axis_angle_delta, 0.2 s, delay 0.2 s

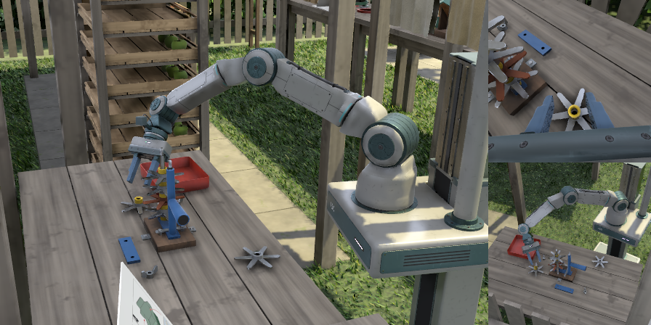R 667 -286 91, 38 59 -71, 84 -54 0, 46. Camera 668 1321 791, -17 -91 -38, -98 18 1

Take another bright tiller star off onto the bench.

position: -4.2 4.1 8.7; rotation: -0.01 0.00 1.00 7.6
